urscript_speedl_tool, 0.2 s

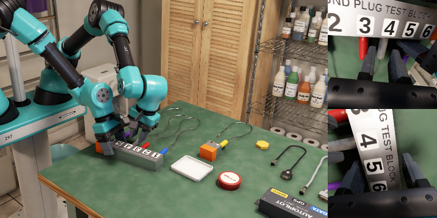R -154 667 1067, 30 94 -17, -49 0 -87, 66. L -76 633 1087, -26 97 5, -84 -25 48, 25. Camera 694, 1 44 90, 100 -2 0

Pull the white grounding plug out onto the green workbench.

speedl(in_tool([0.002, 0.000, -0.001, 0.00, 0.00, 0.00]), a=5) # right
rq_move(185) # right
speedl(in_tool([0.003, 0.000, 0.021, 0.00, 0.00, 0.00]), a=5) # left
rq_move(186) # left
